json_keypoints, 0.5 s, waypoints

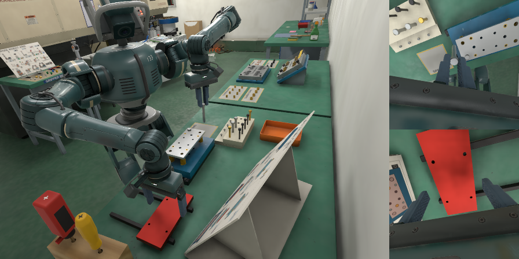R 564 -217 65, -1 0 -100, -92 -38 0, 100. L 386 104 214, 0 0 -100, -19 -98 0, 15. Base. Camera 963 -400 565, -67 53 -52, 65 75 -9
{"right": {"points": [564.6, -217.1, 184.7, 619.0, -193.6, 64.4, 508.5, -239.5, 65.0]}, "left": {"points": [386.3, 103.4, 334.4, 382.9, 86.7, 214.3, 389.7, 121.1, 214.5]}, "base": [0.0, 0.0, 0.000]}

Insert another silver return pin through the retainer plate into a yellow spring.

{"right": {"points": [564.5, -216.8, 185.1, 618.9, -193.2, 64.9, 508.4, -239.2, 65.4]}, "left": {"points": [386.3, 78.0, 310.6, 383.8, 63.7, 190.6, 389.0, 93.3, 190.7]}, "base": [-0.3, 0.1, 0.000]}
